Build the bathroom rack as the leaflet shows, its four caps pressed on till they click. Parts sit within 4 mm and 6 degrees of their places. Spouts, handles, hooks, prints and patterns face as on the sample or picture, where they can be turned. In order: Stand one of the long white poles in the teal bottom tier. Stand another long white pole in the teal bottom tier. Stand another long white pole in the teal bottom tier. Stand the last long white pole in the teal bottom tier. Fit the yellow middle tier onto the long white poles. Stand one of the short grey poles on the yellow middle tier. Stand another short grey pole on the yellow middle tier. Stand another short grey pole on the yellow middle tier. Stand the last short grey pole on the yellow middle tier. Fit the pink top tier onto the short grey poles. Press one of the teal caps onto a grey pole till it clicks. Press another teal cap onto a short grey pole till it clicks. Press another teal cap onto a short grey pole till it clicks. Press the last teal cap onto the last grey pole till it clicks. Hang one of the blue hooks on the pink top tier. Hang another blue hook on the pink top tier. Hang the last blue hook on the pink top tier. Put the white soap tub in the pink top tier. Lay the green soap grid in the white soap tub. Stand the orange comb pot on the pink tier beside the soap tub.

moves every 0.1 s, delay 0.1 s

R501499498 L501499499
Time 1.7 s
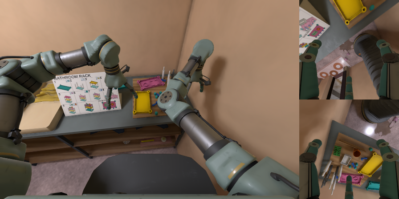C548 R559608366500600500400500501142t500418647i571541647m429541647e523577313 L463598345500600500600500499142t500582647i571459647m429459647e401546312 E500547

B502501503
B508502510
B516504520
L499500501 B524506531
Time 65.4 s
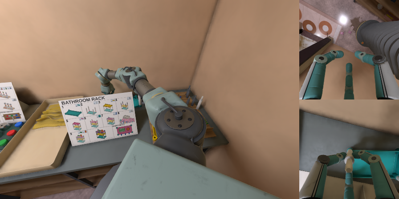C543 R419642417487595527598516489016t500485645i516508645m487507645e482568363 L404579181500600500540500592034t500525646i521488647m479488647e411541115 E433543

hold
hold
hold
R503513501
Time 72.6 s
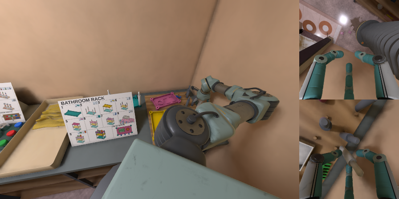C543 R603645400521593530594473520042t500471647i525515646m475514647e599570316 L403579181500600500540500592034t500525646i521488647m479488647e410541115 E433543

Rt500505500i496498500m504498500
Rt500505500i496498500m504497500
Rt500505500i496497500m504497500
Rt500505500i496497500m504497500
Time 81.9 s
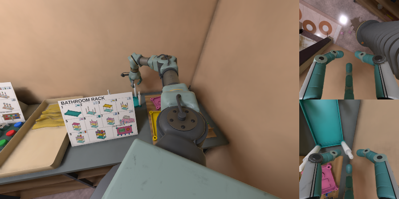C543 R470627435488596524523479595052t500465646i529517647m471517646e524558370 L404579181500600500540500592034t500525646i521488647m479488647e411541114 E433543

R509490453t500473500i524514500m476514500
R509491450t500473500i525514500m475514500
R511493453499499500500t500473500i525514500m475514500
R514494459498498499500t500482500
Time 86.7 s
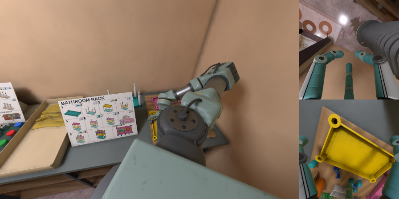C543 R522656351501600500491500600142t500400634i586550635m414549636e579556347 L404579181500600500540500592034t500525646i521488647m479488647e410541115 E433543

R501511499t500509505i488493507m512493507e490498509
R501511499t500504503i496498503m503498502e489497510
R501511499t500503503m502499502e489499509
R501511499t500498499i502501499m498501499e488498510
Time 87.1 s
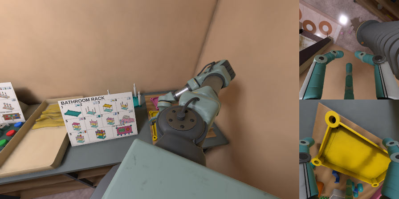C543 R523661351501600500491500600142t500407639i579546640m422545641e576555349 L404579181500600500540500592034t500525646i521488647m479488647e410541115 E433543

R500508500t500508504i488493506m513493506e491500507
R501504500t500501501i501500500m499500500e494499505
Rt500507503i492495504m508495504
Rt500497499i506503497m493504497
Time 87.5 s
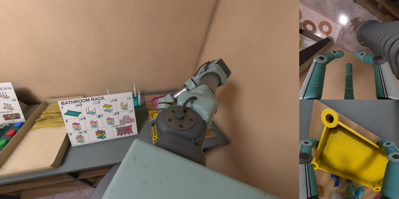C543 R523664352501600500491500600142t500409641i576544642m425543643e573555352 L404579181500600500540500592034t500525646i521488647m479488647e411541115 E433543

hold
hold
Rt500506504i499499502m504498503
hold
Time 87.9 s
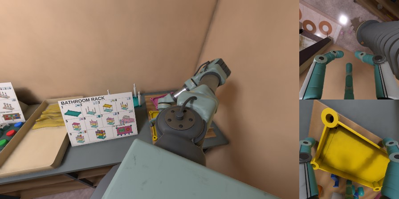C543 R523664352501600500491500600142t500408640i580546640m420546641e572555352 L404579181500600500540500592034t500525646i521488647m479488647e410541115 E433543

Ri496498503
Rt500504502i495497503m505497503
Ri495497503m505497502
Ri495498503
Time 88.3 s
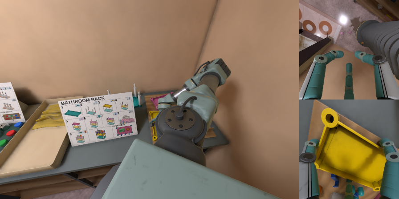C543 R523664352501600500491500600142t500415645i575543644m427542645e572555352 L404579181500600500540500592034t500525646i521488647m479488647e411541115 E433543

Rt500502501i496498502m500501500
Rt500499499i499500500m503498501
Rt500505501i492495503m512493504
Rt500511504i484490506m522487507
Rt500516505i477487507m525486506
hold
R501496499i478490506
R500489499500500501500i478490506e502493498 Le500500500
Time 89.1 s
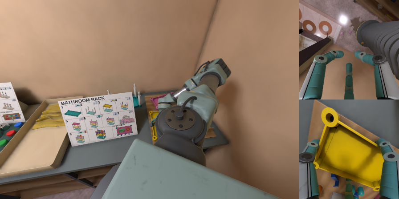C543 R523664352501600500491500600142t500418646i571539646m431539647e572555352 L404579181500600500540500592034t500525646i521488647m479488647e410541115 E433543

R498477503499502502500e507488493
R494464508498505503500
R490452514496509505500
R486443519495511507500
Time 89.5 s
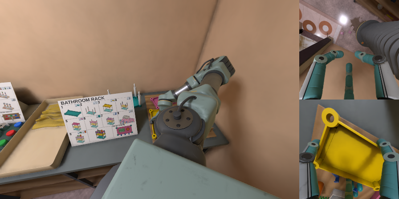C543 R522657353499600499493501600142t500418646i571540646m431539647e575551350 L404579181500600500540500592034t500525646i521488647m479488647e411541114 E433543

R484439523495513508500e519489482
R482438525495514508500e514495486
R481439527495515508500e509498491
R479440529495515508500e502500498
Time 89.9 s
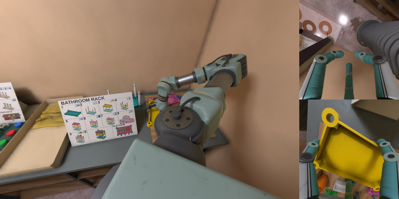C543 R516637360489599493508507599142t500418646i571540646m431539647e582547344 L404579181500600500540500592034t500525646i521488647m479488647e410541115 E433543

R478442531495516508500
R476444533495517508500
R473447534496518508500
R470450536496518507500
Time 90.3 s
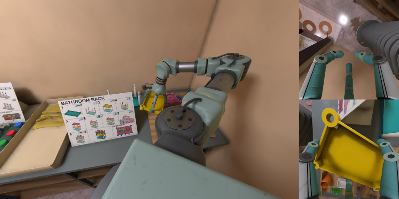C543 R508617371478597490526516595142t500418646i571540646m431539647e581547344 L404580181500600500540500592034t500525646i521488647m479488647e410541115 E433543

R467454537496518506500
R463459539495519505500e466506527
R458465540496520503500e459510530
R453472540496521501500i477490506m523489505
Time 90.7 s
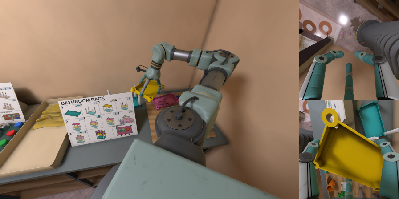C543 R496600385468594490545524586142t500418646i571540646m431539647e573547351 L404580181500600500540500592034t500525646i521488647m479488647e411541115 E433543

R449480538497522498500
R445490535497522495500
R441500531498521492500
R438509526499520489500
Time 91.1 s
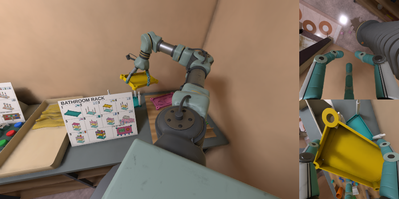C543 R478593399467594494566528570142t500419646i571540646m431539647e554551363 L404579181500600500540500592034t500525646i521488647m479488647e411541114 E433543

R438517520500518486500
R439524515501517484500
R443532510502515483500
R450538505502513483500
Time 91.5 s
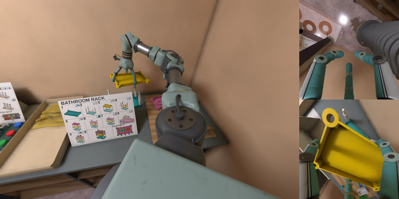C543 R457598408481598497584518551142t500419646i571540646m431539647e525555370 L404579181500600500540500592034t500525646i521488647m479488647e411541114 E433543

R462541501502509486500
R476540499502506491500
R489534499502503495500t501513504m524489506
R497526499501501498500
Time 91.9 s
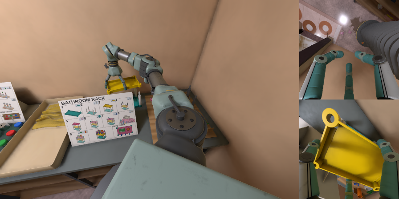C543 R442613410499600499592502540142t500419646i571540646m431539647e501559368 L404580181500600500540500592034t500525646i521488647m479488647e412541114 E433543

R501516499
R501509499
R501503499
R500501499
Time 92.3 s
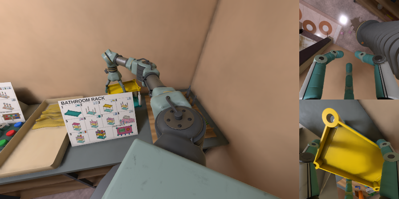C543 R441621410500600500592500539142t500418646i571540646m431539647e498563367 L404579181500600500540500592034t500525646i521488647m479488647e411541114 E433543

hold
hold
hold
R502498498t501514504m524490505
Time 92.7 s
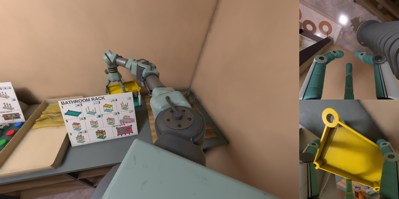C543 R441622410500600500592500539142t500418646i571540646m431539647e497563367 L404579181500600500540500592034t500525646i521488647m479488647e412541114 E433543

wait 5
R501497498
hold
hold
hold
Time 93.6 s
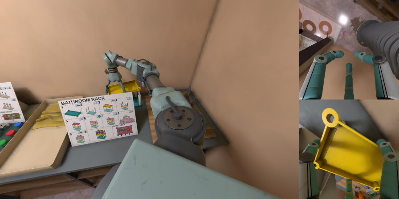C543 R441622410500600500592500539142t500419646i571540646m431539647e498563367 L404579181500600500540500592034t500525646i521488647m479488647e412541114 E433543

R501498498t501513504
R501500498t501513504
R502502497499500499500t501513504m524490505
R502504497t501513504
R502505497t501513504
R502505497t501513504
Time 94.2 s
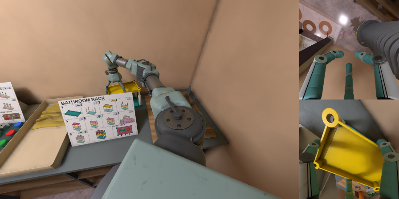C543 R441623410501600499592500539142t500419646i571540646m431539647e497564367 L404579181500600500540500592034t500525646i521488647m479488647e412541114 E433543

R501505498t501513504
R501504498t501513504
R501505499t501513504
R501505498t501513504i476490506
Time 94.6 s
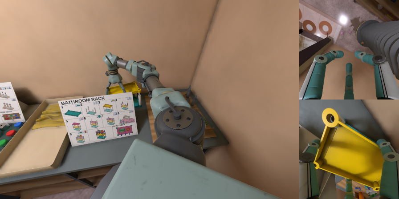C543 R441626410501600499592499539142t500419646i571540646m431539647e497565367 L404579181500600500540500592034t500525646i521488647m479488647e412541114 E433543

R501505498t501513504
R501504498t502513504
R501504499t502513504
R502505499t502513503
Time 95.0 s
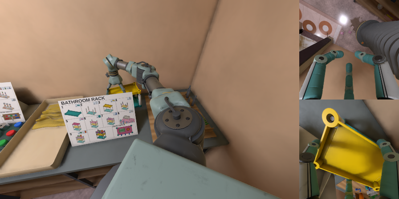C543 R441628409501600499592500539142t500419646i571540646m431539647e497566367 L404579181500600500540500592034t500525646i521488647m479488647e412541114 E433543

R501505498t502513503
R501505498t502513504
R501504498t502513504
R501504499t502513504
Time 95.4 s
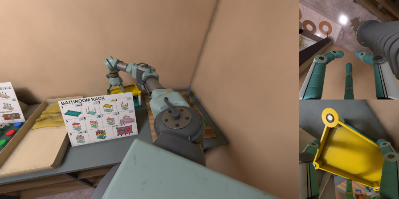C543 R441631410501600499592499539142t500419646i571540646m431539647e497568367 L404579181500600500540500592034t500525646i521488647m479488647e412541114 E433543

R501505499t502513504
R501505498t502513504
R501504498t502513504
Rt502513504
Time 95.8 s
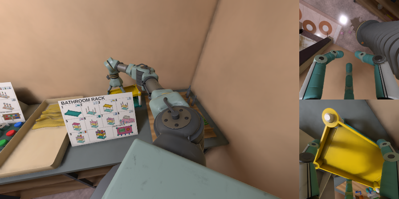C543 R442633410501600499592499539142t500419646i571540646m431539647e497569366 L404579181500600500540500592034t500525646i521488647m479488647e412541114 E433543

Rt502513504
Rt502513504
Rt502513504
Rt502513504
Rt501507503i487495505m513495504
Rt500501500i499499500m501499500
Rt500499500i501501500m499501500
Rt500498500i502501500m498501500
Rt500497499i502502499m498502499
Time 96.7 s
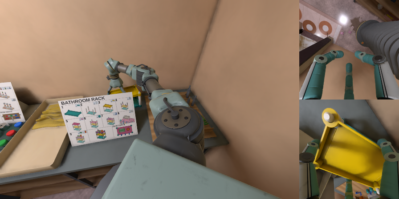C543 R441634410501600499592500539142t500417646i573541645m430540646e497569366 L404579181500600500540500592034t500525646i521488647m479488647e411541114 E433543

Rt500494497i504503497m495503497
Rt500495497m495503497
Rt500497498i502502498
hold
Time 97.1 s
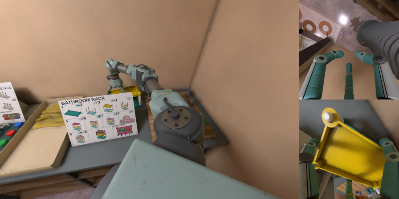C543 R442634410501600499592499539142t500412643i577544643m425543644e497569366 L404579181500600500540500592034t500525646i521488647m479488647e412541114 E433543

Ri499500500
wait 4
R501498499
R501497499
R501495499
R501492498
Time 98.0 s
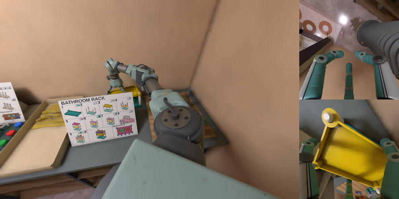C543 R441633410501600499592499539142t500411643i576544643m424544643e496569366 L404579181500600500540500592034t500525646i521488647m479488647e412541114 E433543

R501488499
R502484499
R502483499
R502484499
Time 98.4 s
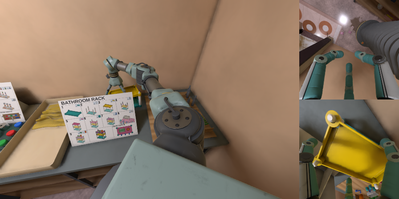C543 R441630410501600499592499539142t500411643i576544643m424544643e497568367 L404579181500600500540500592034t500525646i521488647m479488647e412541114 E433543

R501489498
R501493499
hold
R501498499
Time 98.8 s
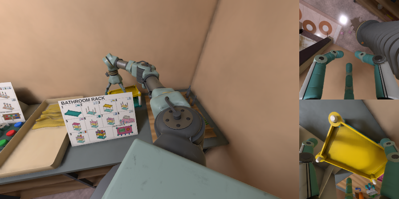C543 R441626410501600499592499539142t500411643i576544643m423544643e497565367 L404579181500600500540500592034t500525646i521488647m479488647e411541114 E433543

hold
hold
R505494499500502501500t500508504i495497504m507496503
R510489498501505501500t500513504i491495504m511494503
R522485498502510501500i491494503
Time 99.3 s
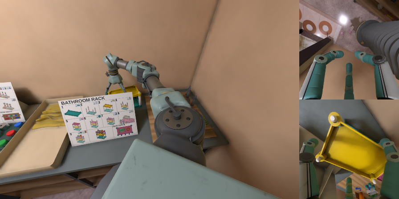C543 R442626410501600499593500538142t500415645i575543644m426542645e498565367 L404579181500600500540500592034t500525646i521488647m479488647e412541114 E433543

R535486498503514501500t500507501i490494501m509495501
R549488498503518502500t500502500i489494500m512493500
R557490498504521503500t500501500i489494500m511494500
R561493497504522503500t500506500i489494500m511494500
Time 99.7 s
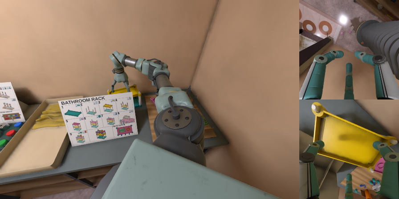C543 R455621409499600503598500521127t500424647i561535646m441534646e512564370 L404579181500600500540500592034t500525646i521488647m479488647e412541114 E433543

R562494497504523502500t500510500i489494500m511494500
R561496497504523502500t500510500i489494500m511493500
R561496497505523502500t500509500i489494500m511494500
R561497497505523502500t500509500i489494500m511494500
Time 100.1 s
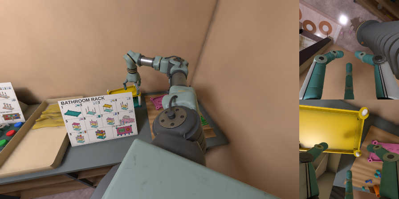C543 R476620409498600509600503493101t500435647i548528646m453527646e536560368 L404579181500600500540500592034t500525646i521488647m479488647e411541114 E433543

R562497497504523502500t500509500i489494500m511494500
R562498497504523503500t500510499i490494500m510494500
R562499497504523503500t500510500i490494500m510494500e544475479
R561499497505523503500t500510500i490494500m510494500e541478477
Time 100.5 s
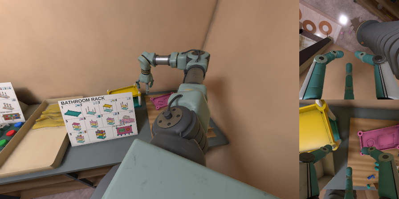C543 R498620408498599516594507465074t500446646i536521646m465520646e555550362 L404579181500600500540500592034t500525646i521488647m479488647e411541114 E433543

R561499498505523502500t500512500i490494500m505497500e538482476
R561498498505523502500t500512500i496497500m504498500e535482475
R561498498504523502500t500512500i496498500m503498500e534487474
R561498497504523502500t500512500
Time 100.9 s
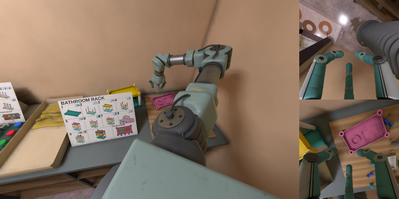C543 R519619408501598522580512441052t500460647i527515647m473516646e569542353 L404579181500600500540500592034t500525646i521488647m479488647e411541114 E433543

R561499497504523503500t500502499i495497499m504498499
R561499497505523502500t500506498i490494497m510494497
R561500497505523502500t500502500i499499500m501499500
R561500498505523502500t500508499i494496498m506496498e524498474
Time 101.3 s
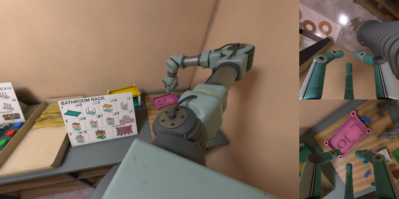C543 R544620407506596527557519420035t500469645i520511645m480512645e582537341 L404579181500600500540500592034t500525646i521488647m479488647e410541115 E433543

R561501498505523502500t500500501i505503502m495503502e523501474
R561502498505522502500t500500501e521505476
R560504498505522502500
R556505498504521502500
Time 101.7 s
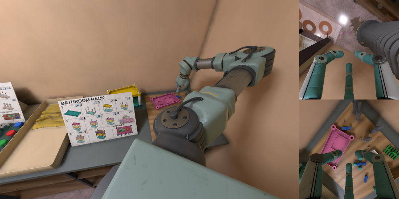C543 R563621407510595530535525410040t500471646i523513646m476514646e589538334 L403579181500600500540500592034t500525646i521488647m479488647e410541115 E433543

R549507498504519502500
R538510498503516502500
R528513499503512501500
R516514499502507500500
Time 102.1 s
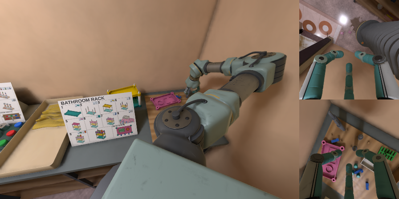C543 R579624406515594531513529405042t500471647i524514647m475514647e593540328 L403579181500600500540500592034t500525646i521488647m479488647e410541115 E433543

R507514499501503500500
R501509499
R500505499
hold
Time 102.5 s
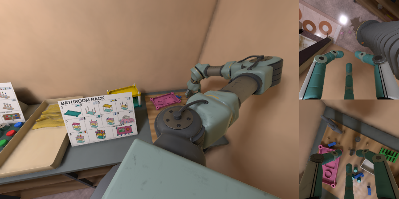C543 R582629406516594532509531405042t500471647i524514647m475514647e594543328 L403579181500600500540500592034t500525646i521488647m479488647e410541115 E433543

hold
hold
R501503499
R501510499e500510502
R501520499
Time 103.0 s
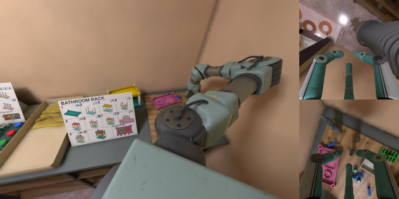C543 R582629406516594532509531405042t500471647i524514647m475514647e594543328 L403579181500600500540500592034t500525646i521488647m479488647e410541115 E433543

R501529499
R501534499
R501535499
R501531499
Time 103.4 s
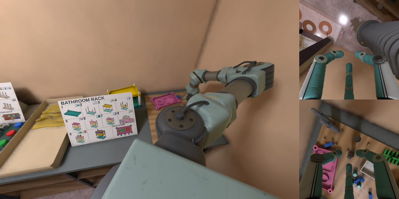C543 R582639406516594531509530405042t500471647i524514647m475514647e593549330 L403579181500600500540500592034t500525646i521488647m479488647e410541115 E433543

R501525499
R500518498
R501513498
hold
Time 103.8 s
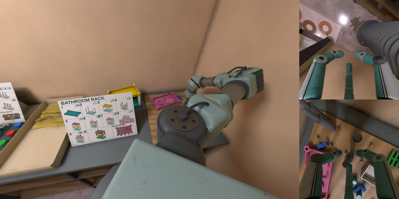C543 R582649406516594532509530405042t500471647i524514647m475514647e592555332 L403579181500600500540500592034t500525646i521488647m479488647e410541115 E433543

R500502499
R500499499e501503498
hold
hold
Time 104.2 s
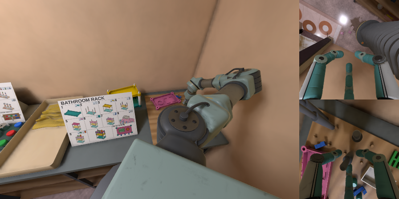C543 R582651406516594532509531405042t500471647i524514647m475514647e591556333 L403579181500600500540500592034t500525646i521488647m479488647e410541115 E433543

hold
Rt500505500i496498500m504498500
Ri495497500
Rt500505500m505497500
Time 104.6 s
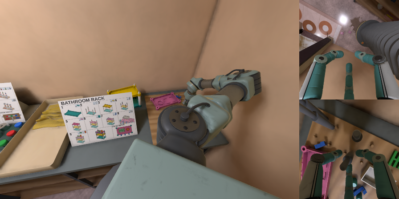C543 R582651406516594532509531405038t500473647i523513647m476514647e591557332 L403580181500600500540500592034t500525646i521488647m479488647e410541115 E433543

Rt500505500i495497500m505497500
Rt500505500i495497500m505497500
Rt500505500i495497500m505497500
Rt500505500i495497500m505497500
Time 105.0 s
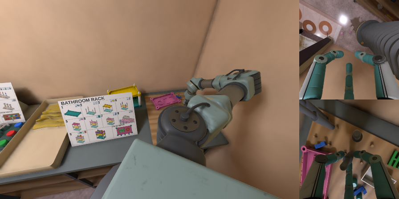C543 R582651406516594532509531405025t500479647i517510647m482510647e592557332 L403580181500600500540500592034t500525646i521488647m479488647e410541115 E433543

Rt500505500i495497500m505497500
Rt500501499i498499499m502499499
Rt500506497i492495495m508496496
Rt500511494i486492491m514492491
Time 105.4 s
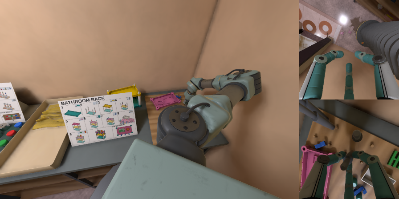C543 R582651406516594532509531405020t500481647i515509648m484509647e592557332 L403580181500600500540500592034t500525646i521488647m479488647e410541115 E433543

Rt500513494i483490490m517490490
R501497499
R501492499i484491491
R499484499501498500500
